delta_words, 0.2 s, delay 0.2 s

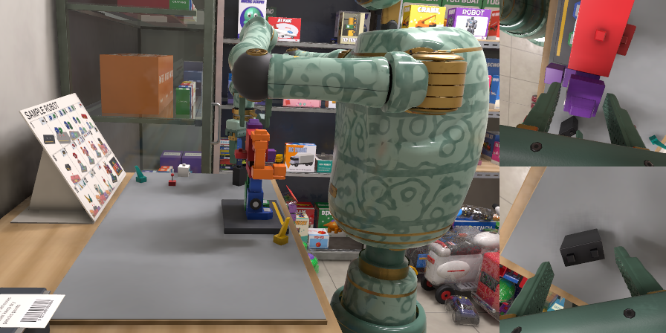R -10 320 1340, 0 100 0, -60 0 -80, 74. L 20 173 1112, 0 100 0, -100 0 -9, 52. Base. Camera 416, 1 25 97, 100 -5 0

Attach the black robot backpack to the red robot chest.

R down 7 near 1 L up 11 near 3 tipaway 0 B500500500
